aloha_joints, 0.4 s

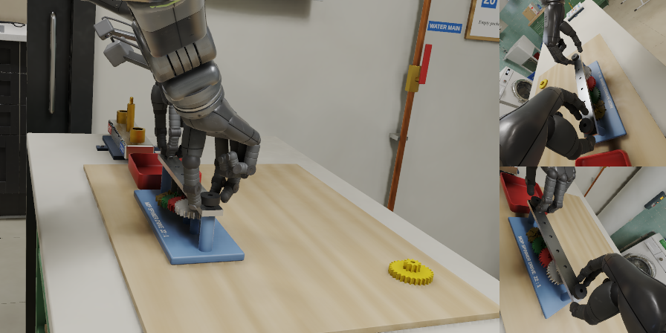R joints 117 47 -123 122 66 -42 53, 437 -121 99, -1 -1 -100, 83 56 -1, 35, tips 15 22 125, 23 72 126, 6 72 126, -10 40 66, -21 39 59. L joints 104 46 -109 105 115 -45 -32, 441 105 100, -1 0 -100, -18 98 0, 36, tips 15 -21 124, 24 -72 125, 6 -72 125, -10 -40 66, -21 -39 59. Torso joints 295. Base. Camera 194 -827 355, 37 89 -28, 93 -36 10
[1.817, 0.807, -1.902, 1.832, 2.002, -0.785, -0.561, 0.37, 0.015, -0.021, 0.124, 0.024, -0.072, 0.125, 0.006, -0.072, 0.125, -0.010, -0.040, 0.066, -0.021, -0.039, 0.059, 2.040, 0.814, -2.155, 2.134, 1.149, -0.729, 0.933, 0.37, 0.015, 0.022, 0.125, 0.023, 0.072, 0.126, 0.006, 0.072, 0.126, -0.010, 0.040, 0.066, -0.021, 0.039, 0.059, 0.295, 0.000, 0.000, 0.000]

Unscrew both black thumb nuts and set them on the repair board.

[1.663, 0.608, -1.707, 1.472, 2.266, -1.350, -1.439, 0.37, 0.016, -0.021, 0.124, 0.024, -0.072, 0.125, 0.006, -0.072, 0.125, -0.010, -0.040, 0.066, -0.021, -0.039, 0.059, 1.919, 0.618, -1.979, 2.170, 1.007, -1.389, 1.868, 0.36, 0.015, 0.022, 0.125, 0.023, 0.072, 0.126, 0.006, 0.072, 0.126, -0.010, 0.040, 0.066, -0.021, 0.039, 0.060, 0.294, 0.000, 0.000, 0.000]
